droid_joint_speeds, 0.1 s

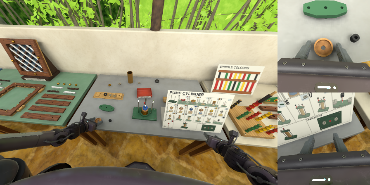R joints 62 101 -123 126 18 -34 -94, 368 -422 97, 68 -18 -71, -25 -97 0, 50. L joints 63 81 -127 105 18 -12 -102, 427 368 18, 69 -18 -71, -25 -97 0, 65. Torso joints 820. Base. Camera 132 8 710, 67 7 -74, 10 -99 0

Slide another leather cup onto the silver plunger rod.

[0.00, 0.00, 0.00, 0.00, 0.00, 0.00, 0.00, 0.55, 0.00, 0.00, 0.00, 0.00, 0.00, 0.00, 0.00, 0.63, 0.000, 0.000, 0.000, 0.00]
